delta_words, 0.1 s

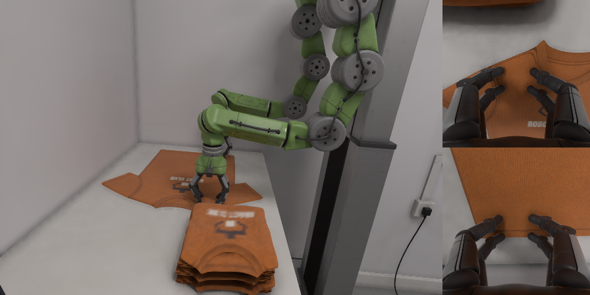R 14 419 1143, 0 100 0, -100 0 6, 42, tips 18 -29 146, 18 28 146, -18 29 146, -18 -29 146. L -10 419 736, 0 100 0, -100 0 6, 42, tips 18 30 146, 18 -28 146, -18 -28 146, -18 28 146. Base. Camera 435, 2 32 95, 100 -7 0

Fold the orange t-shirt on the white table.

R down 2 tipaway 0 close 41t500518495i500475492m500475492r500525492 L down 2 tipaway 0 close 37t500484496i500522493m500522493r500477493
